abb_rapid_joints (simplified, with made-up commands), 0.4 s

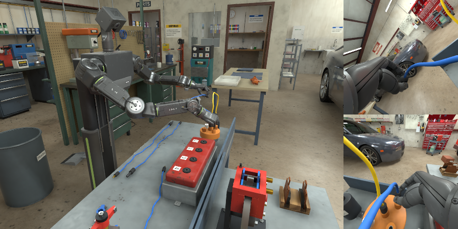R joints 51 -1 -50 54 29 -42 62, 665 102 162, 6 62 -79, 99 -10 -1, 4, tips 13 28 104, 14 52 105, 6 38 53, -9 35 47, -18 35 43. L joints -14 58 9 109 11 -38 46, 518 489 217, 46 24 -86, -85 -18 -50, 11, tips 13 -27 104, 20 -50 106, 5 -51 105, -9 -36 47, -18 -35 43. Torso joints 825. Base. Camera 894 -1053 647, -37 86 -35, 92 39 -2
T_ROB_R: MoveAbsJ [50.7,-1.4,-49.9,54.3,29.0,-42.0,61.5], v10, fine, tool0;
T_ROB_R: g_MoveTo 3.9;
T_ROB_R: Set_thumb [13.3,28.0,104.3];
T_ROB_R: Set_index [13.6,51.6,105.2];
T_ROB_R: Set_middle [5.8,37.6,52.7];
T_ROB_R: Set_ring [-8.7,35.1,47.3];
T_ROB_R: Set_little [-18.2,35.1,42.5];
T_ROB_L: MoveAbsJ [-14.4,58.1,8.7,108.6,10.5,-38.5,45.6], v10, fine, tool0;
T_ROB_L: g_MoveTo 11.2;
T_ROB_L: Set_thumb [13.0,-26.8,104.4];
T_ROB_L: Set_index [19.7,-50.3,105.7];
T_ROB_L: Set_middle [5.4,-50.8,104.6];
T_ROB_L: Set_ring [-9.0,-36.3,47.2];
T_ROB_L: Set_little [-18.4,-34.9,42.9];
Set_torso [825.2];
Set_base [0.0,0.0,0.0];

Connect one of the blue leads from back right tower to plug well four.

T_ROB_R: MoveAbsJ [51.9,-0.7,-53.7,52.5,31.0,-39.4,63.3], v40, fine, tool0;
T_ROB_R: g_MoveTo 0.0;
T_ROB_R: Set_thumb [16.7,47.4,97.1];
T_ROB_R: Set_index [16.4,33.2,97.4];
T_ROB_R: Set_middle [5.8,37.1,53.4];
T_ROB_R: Set_ring [-8.8,35.2,47.3];
T_ROB_R: Set_little [-17.8,35.1,42.4];
T_ROB_L: MoveAbsJ [-14.4,58.0,8.7,108.6,10.5,-38.4,45.6], v10, fine, tool0;
T_ROB_L: g_MoveTo 0.0;
T_ROB_L: Set_thumb [14.7,-39.7,100.3];
T_ROB_L: Set_index [18.5,-42.8,103.4];
T_ROB_L: Set_middle [4.7,-45.6,102.8];
T_ROB_L: Set_ring [-8.7,-36.1,47.0];
T_ROB_L: Set_little [-18.0,-34.9,42.8];
